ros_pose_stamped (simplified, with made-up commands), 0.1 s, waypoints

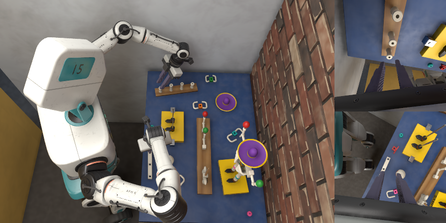R 299 -116 216, 1 15 -99, 100 -7 0, 34. L 473 254 90, -45 -2 -89, 4 -100 0, 30. Base. Camera 177 -539 1474, 17 41 -90, 93 -37 1
right_pose: {position: {x: 0.2992, y: -0.1164, z: 0.2156}, orientation: {x: -0.731, y: -0.678, z: -0.058, w: 0.052}}
right_gripper: {position: 0.0343}
left_pose: {position: {x: 0.4725, y: 0.2539, z: 0.0903}, orientation: {x: 0.972, y: 0.018, z: -0.234, w: 0.006}}
left_gripper: {position: 0.0301}
base: {forward: 0.0000, left: 0.0000, turn_left: 0.000}

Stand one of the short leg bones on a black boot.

right_pose: {position: {x: 0.2992, y: -0.1164, z: 0.2156}, orientation: {x: -0.728, y: -0.682, z: -0.055, w: 0.054}}
left_pose: {position: {x: 0.4731, y: 0.2544, z: 0.0653}, orientation: {x: 0.972, y: 0.017, z: -0.236, w: 0.004}}
base: {forward: -0.0003, left: 0.0000, turn_left: 0.000}
